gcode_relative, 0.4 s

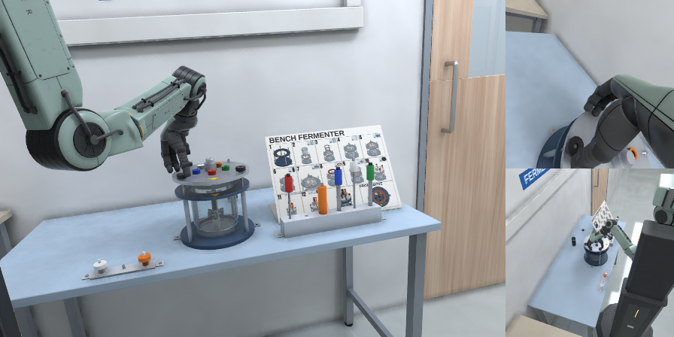R 270 418 225, 1 -1 -100, -36 93 -2, 77, tips 15 -6 148, 31 90 150, 8 91 150, -14 48 80. Base. Camera 322 -534 439, 17 95 -24, 98 -20 -8

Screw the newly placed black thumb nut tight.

G91 G1 X13.2 Y-33.4 Z-0.1 A0.0 B0.0 C0.0 S30.5
M100 (thumb) 5.2 19.1 -5.6
M100 (base) -0.5 0.0 0.1
